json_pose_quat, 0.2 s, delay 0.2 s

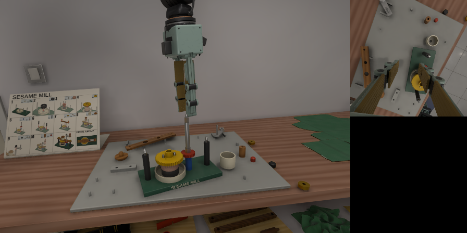R 478 -634 213, 0 -3 -100, -96 -27 1, 58. Base. Camera -128 -547 372, 95 -7 -30, -10 -99 -6
{"arm": {"position": [0.478, -0.634, 0.213], "rotation": [0.012, 0.796, -0.606, 0.007], "gripper": 0.058}, "base": [0.000, 0.000, 0.000]}

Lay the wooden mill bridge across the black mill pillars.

{"arm": {"position": [0.554, -0.573, 0.182], "rotation": [0.014, 0.806, -0.591, 0.012]}}
